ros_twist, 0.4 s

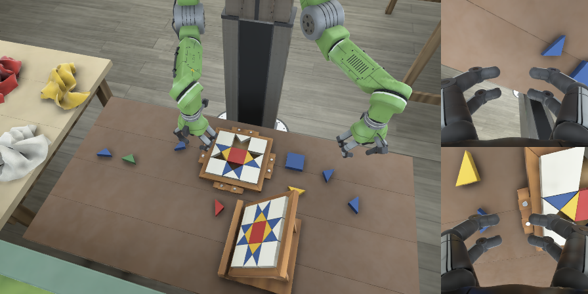R 429 -90 53, 0 1 -100, 18 98 1, 39, tips 19 -28 131, 18 27 131, -18 28 131, -18 -28 131. L 351 421 79, 0 0 -100, 39 -92 0, 39, tips 18 27 131, 18 -28 131, -18 -28 130, -18 28 131. Base. Camera 950 181 914, -51 -18 -84, -27 96 -4

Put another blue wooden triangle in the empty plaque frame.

right_twist: {linear: {x: -0.004, y: -0.143, z: -0.001}, angular: {x: 0.01, y: 0.00, z: -0.23}}
right_gripper: {position: 0.039}
right_thumb: {thumb_x: 0.000, thumb_y: 0.000, thumb_z: 0.000}
right_index: {index_x: 0.000, index_y: 0.000, index_z: 0.000}
right_middle: {middle_x: 0.000, middle_y: 0.000, middle_z: 0.000}
right_ring: {ring_x: 0.000, ring_y: 0.000, ring_z: 0.000}
left_twist: {linear: {x: 0.000, y: 0.000, z: 0.000}, angular: {x: 0.00, y: 0.00, z: 0.00}}
left_gripper: {position: 0.040}
left_thumb: {thumb_x: 0.000, thumb_y: 0.000, thumb_z: 0.000}
left_index: {index_x: 0.000, index_y: 0.000, index_z: 0.000}
left_middle: {middle_x: 0.000, middle_y: 0.000, middle_z: 0.000}
left_ring: {ring_x: 0.000, ring_y: 0.000, ring_z: 0.000}
cmd_vel: {linear: {x: 0.000, y: 0.000}, angular: {z: 0.000}}
